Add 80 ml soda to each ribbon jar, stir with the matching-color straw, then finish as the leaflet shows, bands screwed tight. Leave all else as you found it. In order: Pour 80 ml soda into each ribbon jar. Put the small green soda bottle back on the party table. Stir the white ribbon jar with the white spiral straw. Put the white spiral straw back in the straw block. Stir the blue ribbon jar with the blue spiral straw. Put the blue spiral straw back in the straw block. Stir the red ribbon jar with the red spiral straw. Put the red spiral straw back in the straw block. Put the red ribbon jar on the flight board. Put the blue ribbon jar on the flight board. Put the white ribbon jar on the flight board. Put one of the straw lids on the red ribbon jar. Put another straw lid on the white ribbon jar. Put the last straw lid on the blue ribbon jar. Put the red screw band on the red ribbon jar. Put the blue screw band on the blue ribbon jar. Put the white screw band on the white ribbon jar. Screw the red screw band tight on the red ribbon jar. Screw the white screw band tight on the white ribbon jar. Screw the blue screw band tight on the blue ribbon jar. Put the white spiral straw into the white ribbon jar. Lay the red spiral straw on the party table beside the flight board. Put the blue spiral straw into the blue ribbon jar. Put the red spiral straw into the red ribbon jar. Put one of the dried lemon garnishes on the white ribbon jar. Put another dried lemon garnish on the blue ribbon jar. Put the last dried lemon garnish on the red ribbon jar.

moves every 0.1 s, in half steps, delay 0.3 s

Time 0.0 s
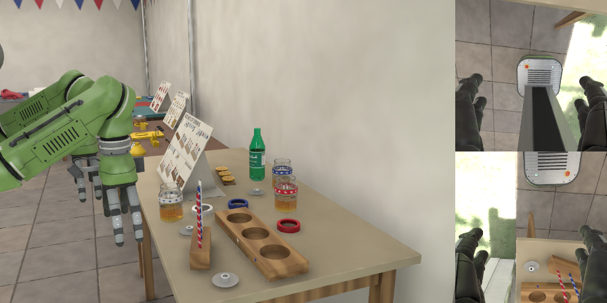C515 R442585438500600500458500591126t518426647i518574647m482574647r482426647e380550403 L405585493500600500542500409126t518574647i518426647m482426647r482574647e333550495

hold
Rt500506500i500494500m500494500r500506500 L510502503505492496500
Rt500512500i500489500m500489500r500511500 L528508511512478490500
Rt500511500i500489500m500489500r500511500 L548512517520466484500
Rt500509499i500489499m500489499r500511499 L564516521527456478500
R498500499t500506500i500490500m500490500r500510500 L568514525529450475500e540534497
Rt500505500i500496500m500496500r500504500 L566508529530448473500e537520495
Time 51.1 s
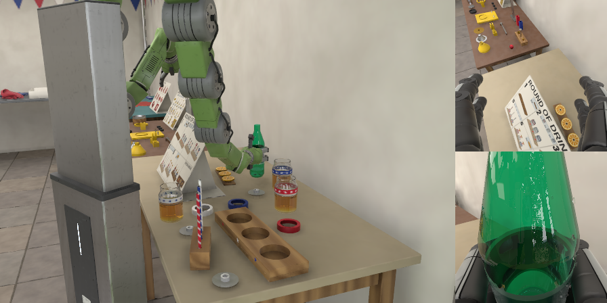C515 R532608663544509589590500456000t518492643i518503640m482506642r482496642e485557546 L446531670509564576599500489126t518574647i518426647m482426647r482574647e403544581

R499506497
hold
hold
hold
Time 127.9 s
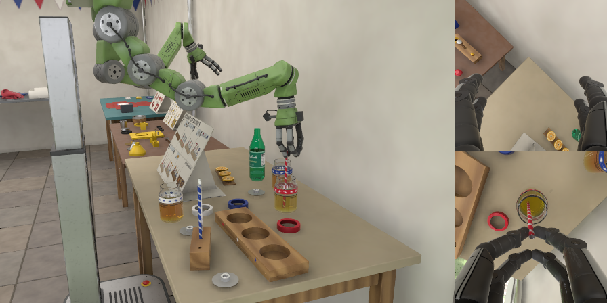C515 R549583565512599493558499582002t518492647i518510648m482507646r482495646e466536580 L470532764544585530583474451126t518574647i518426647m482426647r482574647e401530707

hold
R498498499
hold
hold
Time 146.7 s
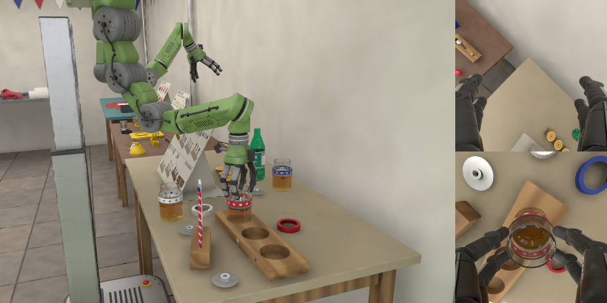C515 R505605536500600500558500582062t519461646i518539646m482539646r482461646e438553572 L470532765544585530583474451126t518574647i518426647m482426647r482574647e401530707

hold
hold
hold
R497486501
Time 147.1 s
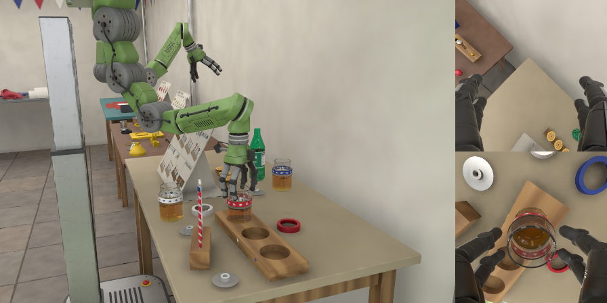C515 R505605536500600500558500582077t518453646i518546646m482547646r482453646e438553572 L470532765544585530583474452126t518574647i518426647m482426647r482574647e401530707

R497462501
R502446508500488500500
R509440521500470500500
R523452546500466500500
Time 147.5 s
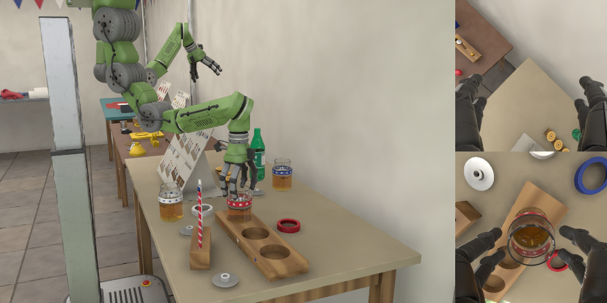C515 R505602536500600500557500582077t518453646i518546646m482547646r482453646e438552572 L470532765544585530583474452126t518574647i518426647m482426647r482574647e401530707

R538476577500478500500
R547496598499490502500
R553500605502494501500
R552498603502494501500
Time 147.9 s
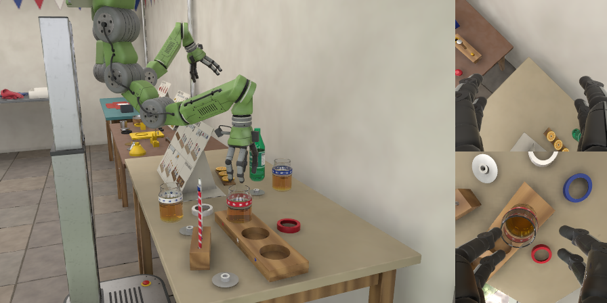C515 R509592543501600500541500591077t518453646i518546646m482547646r482453646e440549573 L470532764544585530583474452126t518574647i518426647m482426647r482574647e401530707

R550498602500494500500
R550498602501494498500
R550498602501494498500
R552496603501494498500
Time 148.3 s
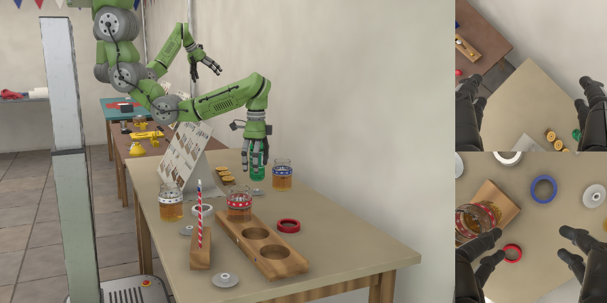C515 R520592565499600499537501593077t518453646i518546646m482547646r482453646e446548580 L470532765544585530583474452126t518574647i518426647m482426647r482574647e401530707

R552498603503494499500
R552498603501494498500
R553498601502494496500
R553498601502494496500
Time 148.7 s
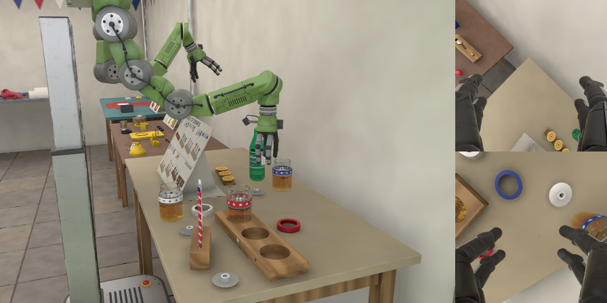C515 R532592588499600499532501595077t518453646i518546646m482547646r482453646e455545588 L470532765544585530583474452126t518574647i518426647m482426647r482574647e401530707

R551496600501494498500
R542506583501486498500
R525526552504468497500
R510530524504468497500
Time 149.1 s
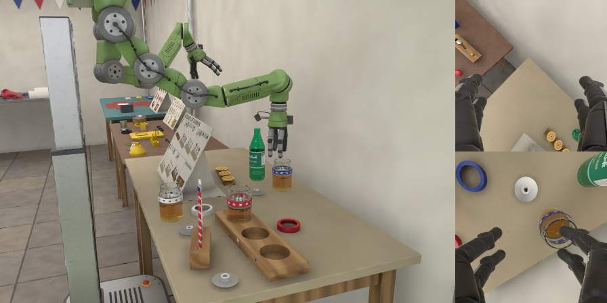C515 R544592610499600499528501596077t518453646i518546646m482547646r482453646e467537597 L470532765544585530583474452126t518574647i518426647m482426647r482574647e401530707

R503514504502484496500
hold
hold
hold
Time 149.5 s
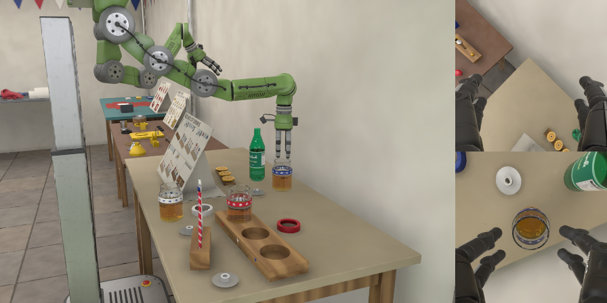C515 R549597621499600500510501600077t518453646i518546646m482547646r482453646e474528604 L470532765544585530583474452126t518574647i518426647m482426647r482574647e400530707

hold
hold
hold
R497498496500498500500
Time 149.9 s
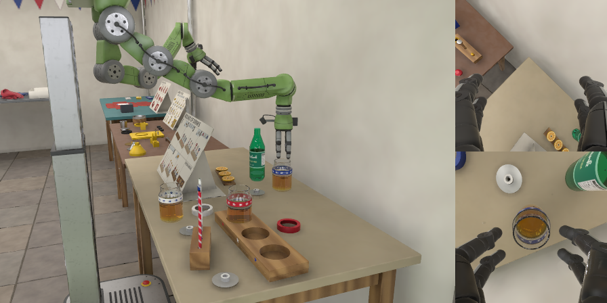C515 R549597620500600500509500600077t518453646i518546646m482547646r482453646e474529604 L470532765544585530583474452126t518574647i518426647m482426647r482574647e400530707

hold
R496498498500500500500
hold
R498500499t500504500i500497500m500497500r500503500
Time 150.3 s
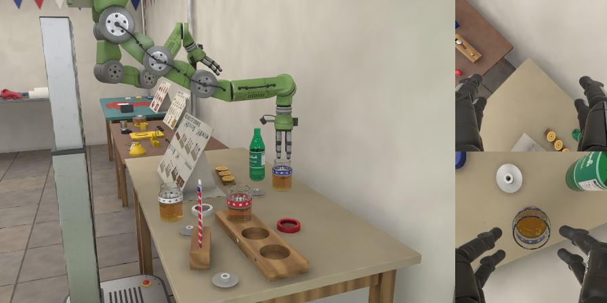C515 R550597620500600500509500600077t518453646i518546646m482547646r482453646e474529604 L470532765544585530583474452126t518574647i518426647m482426647r482574647e400530707

R498510499t500506500i500495500m500494500r500505500
R496522500i500495500r500505500
R494534499t500505500i500495500m500495500r500505500
R494538499t500505500i500495500m500495500r500505500
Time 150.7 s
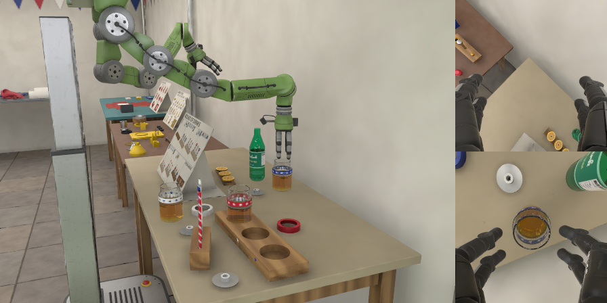C515 R550597620500600500509500600074t518455646i518545646m482546646r482454646e474528604 L470532765544585530583474452126t518574647i518426647m482426647r482574647e400530707

R496530498t500505500i500495500m500495500r500505500
R496518498t500504500i500495500m500495500r500505500
R496508498t500504500i500495500m500495500r500505500
Rt500504500i500495500m500495500r500505500
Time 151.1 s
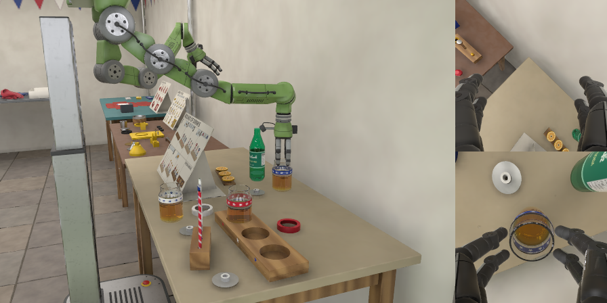C515 R549605620499600500509500600062t518462646i518539646m482539646r482460646e475528604 L470532765544585530583474452126t518574647i518426647m482426647r482574647e400530707

Rt500504500i500495500m500495500r500505500
Rt500501500i500501500m500501500r500505500
Rt500504500i500493499m500494499r500506499
Rt500514497i500479495m500479495r500520495
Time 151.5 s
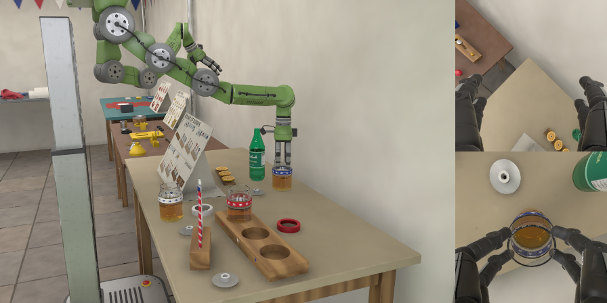C515 R549607620500600500509500600053t518466646i518535647m482535646r482466647e475527604 L470532765544585530583474452126t518574647i518426647m482426647r482574647e400530707

Rt500523494i500465489m500465489r500532489
Rt500525492i500462486m500462487r500536487
Rm500464487
hold
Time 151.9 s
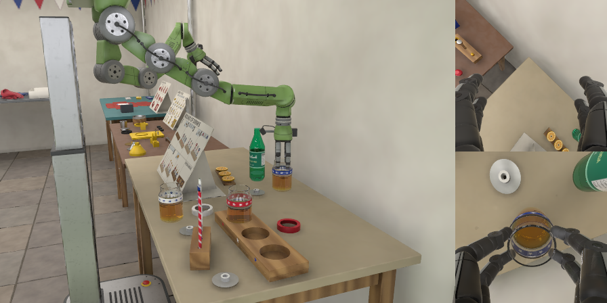C515 R549607620500600500509500600050t518468646i518534646m482533646r482468646e475528604 L470532765544585530583474452126t518574647i518426647m482426647r482574647e400530707

R496496498i500464487
R496494498
hold
hold
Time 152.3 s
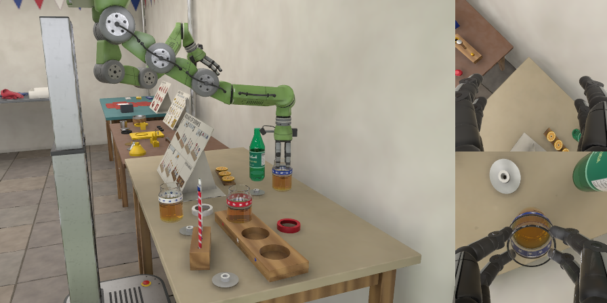C515 R549607620500600500509500600048t519469646i518533646m482532646r482468646e475528604 L470532765544585530583474452126t518574647i518426647m482426647r482574647e400530707

hold
R495474497
R495454493500502500500
R498444474500508500500
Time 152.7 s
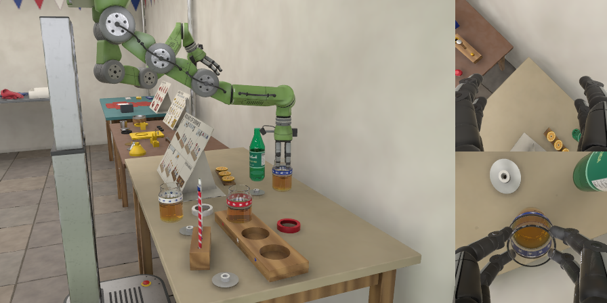C515 R549607620500600500509500600048t519469646i518533646m482532646r482468646e475528604 L470532765544585530583474452126t518574647i518426647m482426647r482574647e400530707

R501442455500512500500
R502452454500512500500
R500468462500508500500
R498484478
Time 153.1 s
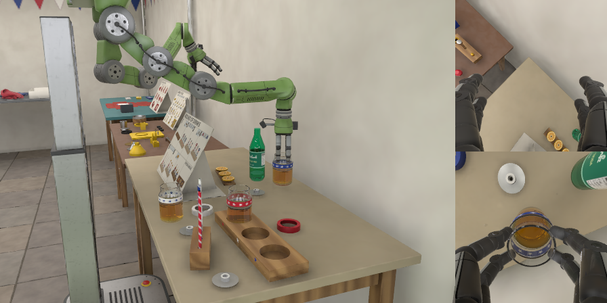C515 R549599617500600500513500599048t519469646i518533646m482532646r482468646e473530602 L470532765544585530583474452126t518574647i518426647m482426647r482574647e400530707

R499490493500502500500
hold
hold
R496496500
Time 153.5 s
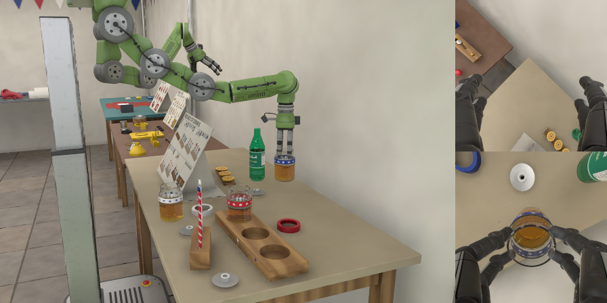C515 R550593610500600500517500598048t519469646i518533646m482532646r482468646e473531599 L470532764544585530583474452126t518574647i518426647m482426647r482574647e400530707

hold
R496496500
R496496500
hold
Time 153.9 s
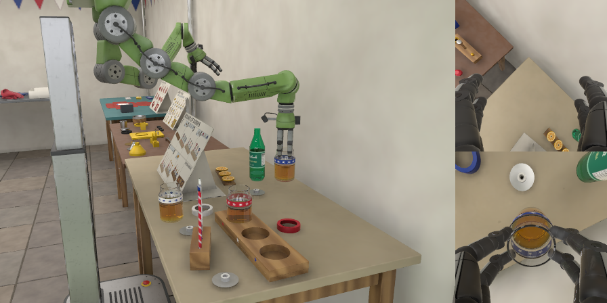C515 R550593610500600500518500598048t519469646i518533646m482532646r482468646e473530599 L470532765544585530583474452126t518574647i518426647m482426647r482574647e400530707

hold
hold
B497496500
B493489500
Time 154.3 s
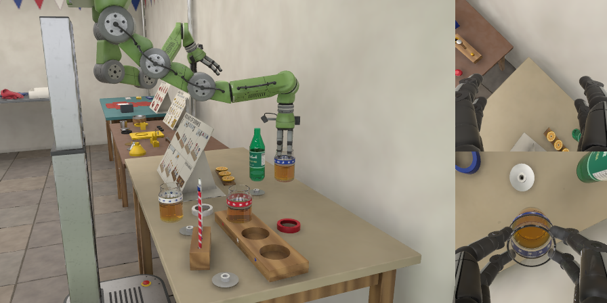C515 R550594610500600500518500598048t519469646i518533646m482532646r482468646e473531599 L470532765544585530583474452126t518574647i518426647m482426647r482574647e400530707

B488481500
B483474500
R495496488 B479466500
B475460499
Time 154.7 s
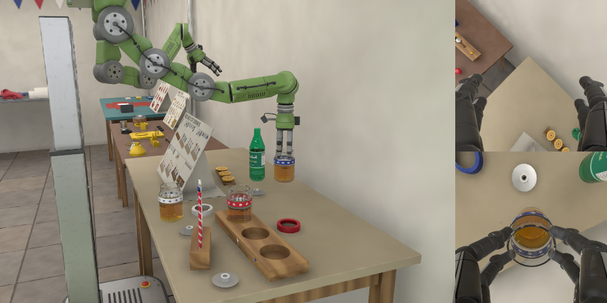C515 R549594608500600499518501598048t519469646i518533646m482532646r482468646e472531596 L469533763544585529583474452126t518574647i518426647m482426647r482574647e400530705

B471454499
B468450500
B466447500
B464444500
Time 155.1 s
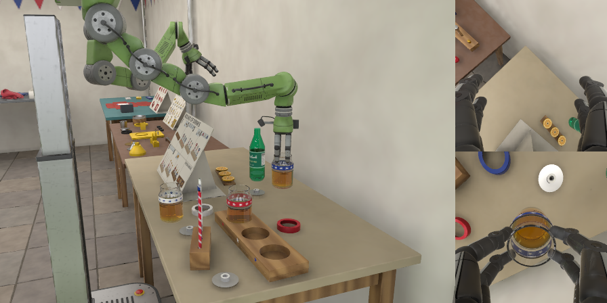C515 R545594589500600500518500598048t519469646i518533646m482532646r482468646e468531580 L465532743544585529583474451126t518574647i518426647m482426647r482574647e396530688

B463442500
B463442500
B463442499
B464443499
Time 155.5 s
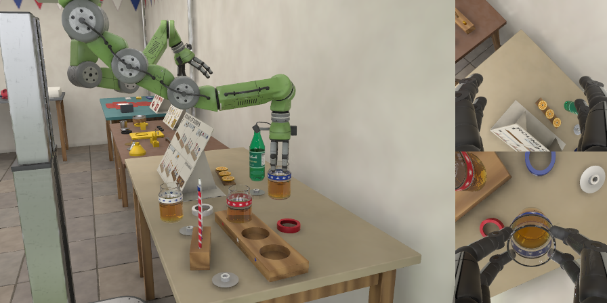C515 R538594562500600500518500598048t519469646i518533646m482532646r482468646e462531554 L459532716544585529583474451126t518574647i518426647m482426647r482574647e390530662

B466447499
B469451500
B471455500
B475460500
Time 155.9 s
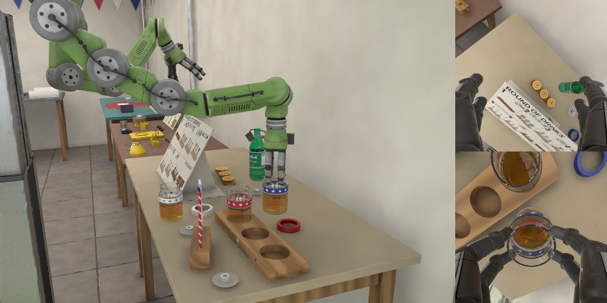C515 R531594532500600500518500598048t519469646i518533646m482532646r482468646e455531524 L452532686544585530583474451126t518574647i518426647m482426647r482574647e383530633

B479467500
B483473500
B488481499
B493489500
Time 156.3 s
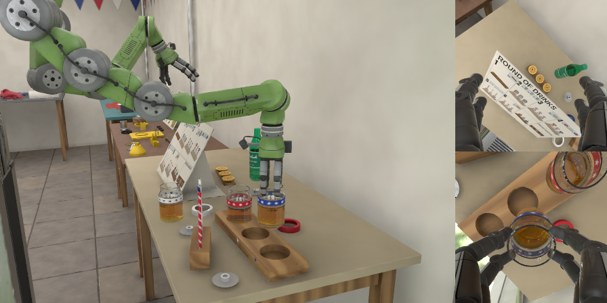C515 R526594510500600500518500598048t519469646i518533646m482532646r482468646e450531501 L447531664544585530583474451126t518574647i518426647m482426647r482574647e378530610

hold
hold
hold
hold
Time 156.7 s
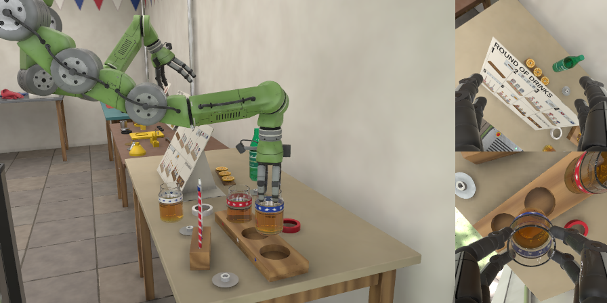C515 R524594501500600500518500598048t519469646i518533646m482532646r482468646e448530491 L445531656544585530583474451126t518574647i518426647m482426647r482574647e376530600

hold
hold
hold
hold
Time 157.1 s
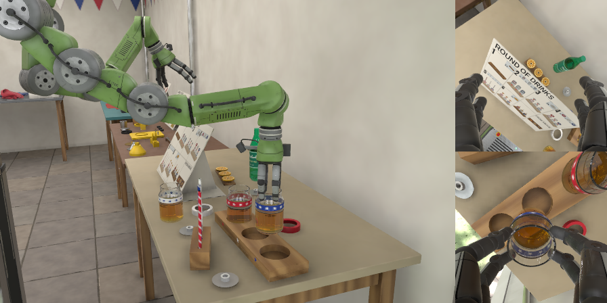C515 R525594503500600500518500598048t519469646i518533646m482532646r482468646e447531491 L446532658544585529583474451126t518574647i518426647m482426647r482574647e376530600

hold
hold
R497494485500504500500
R499492463500508500500
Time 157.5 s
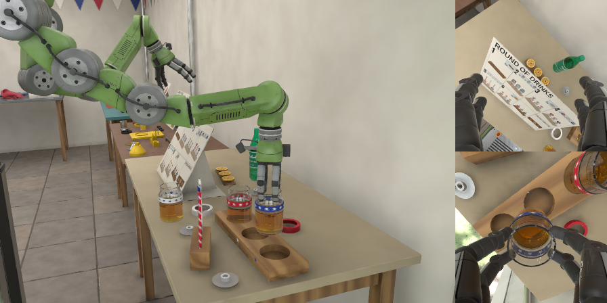C515 R524594502500600500518500598048t519469646i518533646m482532646r482468646e447531491 L445532657544585530583474451126t518574647i518426647m482426647r482574647e375530600

R501490439500514500500
R501490426500518500500
R501494426500518500500
R502500437500514500500t500525491i501464487m501465487r501535487
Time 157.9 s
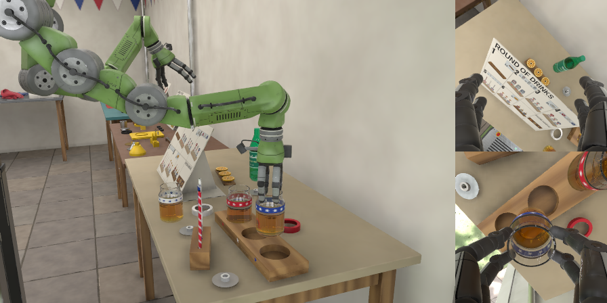C515 R525593497500600500522500598048t519469646i518533646m482532646r482468646e447531489 L445532657544585529583474451126t518574647i518426647m482426647r482574647e376530600

R501510464500508500500i501464487m501465487r501535487
R497516489i501464487m501465487r501535487
R496508500i501464487m501464487r501535487
Rt499524492i501464487m501464487r501535487
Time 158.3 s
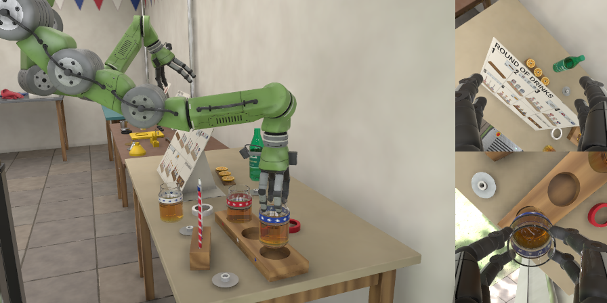C515 R526594482500600500534500594048t519469646i518533646m482532646r482468646e448531483 L445532657544585529583474451126t518574647i518426647m482426647r482574647e376530600

Ri501464487m501464487r501535487
Ri501464487m501464487r501535487
Ri502464487m502464487r502535487
Ri502464487m502464487r502535487
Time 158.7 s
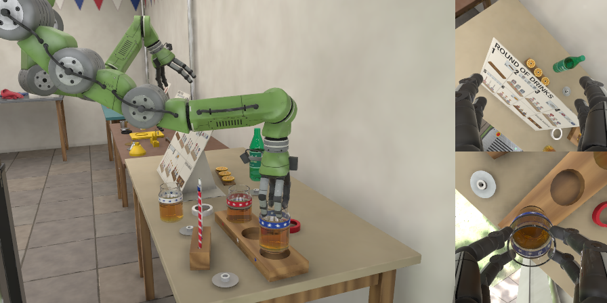C515 R526596482500600500534500594048t519469646i518533646m482532646r482468646e448531482 L445532657544585529583474451126t518574647i518426647m482426647r482574647e376530600

R497496501i502464487m502464487r502535487
Ri502464487m502464487r502535487
Ri502464487m502464487r502535487
Ri502464487m502464487r502535487
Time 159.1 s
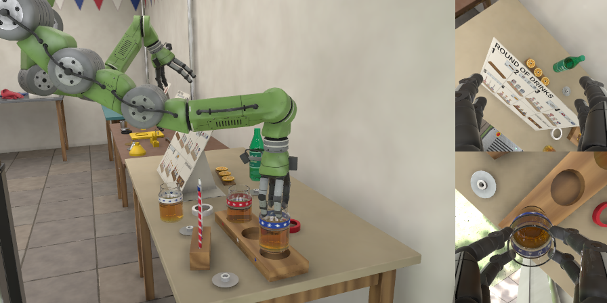C515 R526596482500600500534500594048t519469646i518533646m482532646r482468646e448531482 L445532657544585529583474451126t518574647i518426647m482426647r482574647e376530600

Ri502464487m502464487r502535487
R498500499i502464487m502464487r502535487
R498508499i502464487m502464487r502535487
R497514501i502464487m502464487r502535487
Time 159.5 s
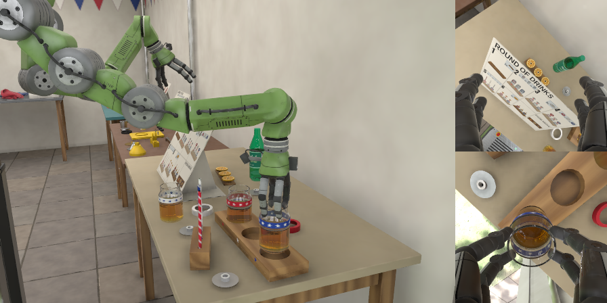C515 R526596482500600500534500594048t519469646i518533646m482532646r482468646e448531482 L445532657544585529583474451126t518574647i518426647m482426647r482574647e376530600

R499514502i502464487m502464487r502535487
R497516501i502464487m502464487r502535487
R497514501i502464487m502464487r502535487
R497506501i502464487m502464487r502535487
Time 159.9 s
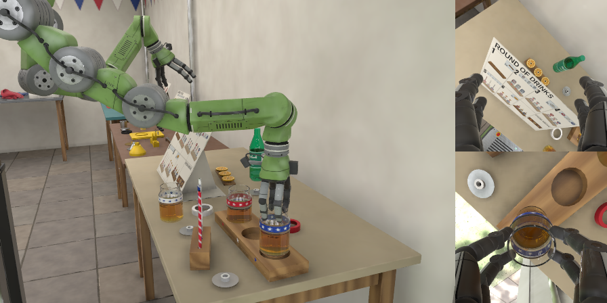C515 R526599482500600500534500594048t519469646i518533646m482532646r482468646e449530482 L445532657544585529583474451126t518574647i518426647m482426647r482574647e376530600

R496504500i502464487m502464487r502535487
Ri502464487m502464487r502535487
Ri502464487m502464487r502535487
Ri502464487m502464487r502535487
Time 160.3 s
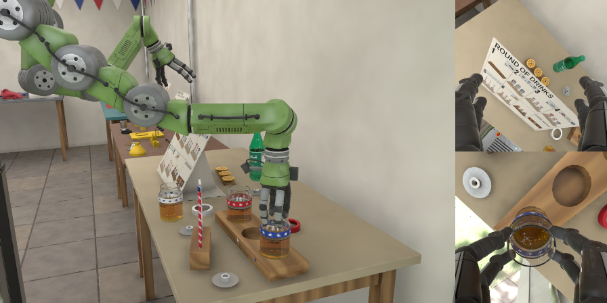C515 R526603482500600500534500594048t519469646i518533646m482532646r482468646e449530482 L445532657544585529583474451126t518574647i518426647m482426647r482574647e376530600

Ri502464487m502464487r502535487
Ri502464487m502464487r502535487
Ri502464487m502464487r502535487
Ri502464487m502464487r502535487
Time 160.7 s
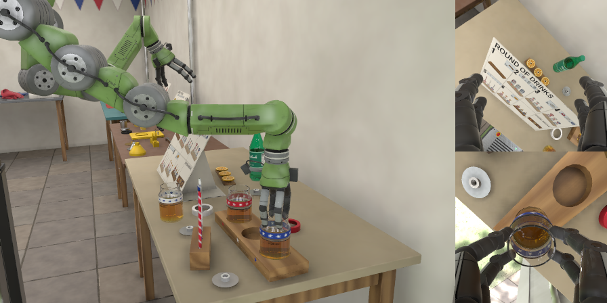C515 R526603482500600500534500594048t519469646i518533646m482532646r482468646e449530482 L445532657544585529583474451126t518574647i518426647m482426647r482574647e376530600

R496492500i502464487m502464487r502535487
Ri502464487m502464487r502535487
Ri502464487m502464487r502535487
Ri502464487m502464487r502535487
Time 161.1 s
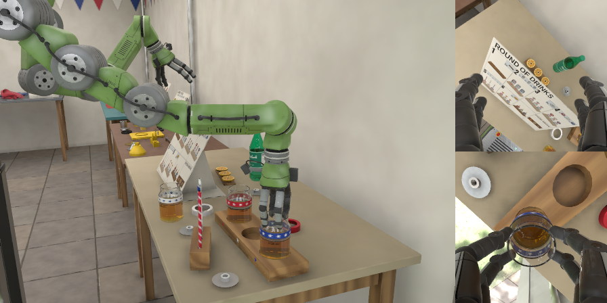C515 R526603482500600500534500594048t519469646i518533646m482532646r482468646e449530482 L445532657544585529583474451126t518574647i518426647m482426647r482574647e376530600

Ri502464487m502464487r502535487
R497496501i502464487m502464487r502535487
R497498501i502464487m502464487r502535487
R496500500i502464487m502464487r502535487
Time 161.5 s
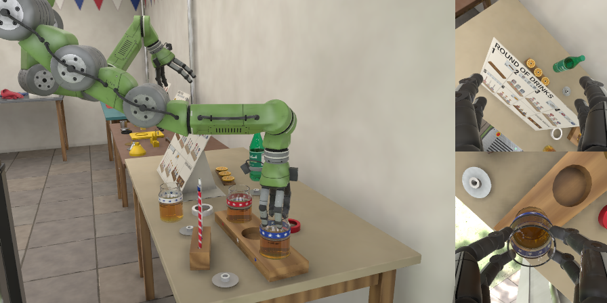C515 R526603482500600500534500594048t519469646i518533646m482532646r482468646e449530482 L445532657544585529583474451126t518574647i518426647m482426647r482574647e376530600

R496500500i502464487m502464487r502535487
Ri502464487m502464487r502535487
R497496501i502464487m502464487r502535487
Ri502464487m502464487r502535487
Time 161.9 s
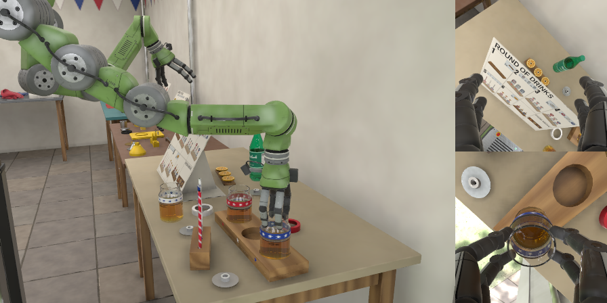C515 R526604482500600500534500594048t519469646i518533646m482532646r482468646e449530482 L445532657544585529583474451126t518574647i518426647m482426647r482574647e376530600

Ri502464487m502464487r502535487
Ri502464487m502464487r502535487
Ri502464487m502464487r502535487
R496498500t499520494i502470491m502471491r502529491
